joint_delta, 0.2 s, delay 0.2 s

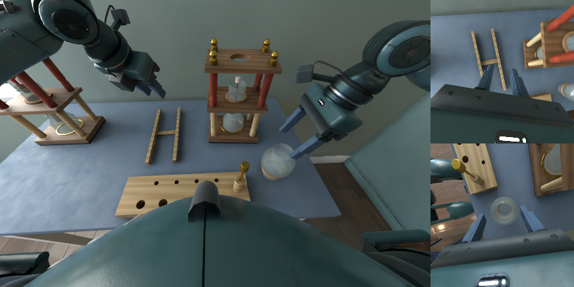R joints 91 72 -73 131 110 -85 -25, 329 -200 167, 2 34 -94, 100 -7 0, 74. L joints 92 48 -69 117 78 -89 48, 478 146 220, 47 -18 -86, -34 -94 0, 36. Torso joints 228. Base. Head -3 50. Camera 106 -4 432, 64 -3 -77, -5 -100 0

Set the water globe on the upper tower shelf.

R487509469512469531494500 L498501499501498501501500 T502
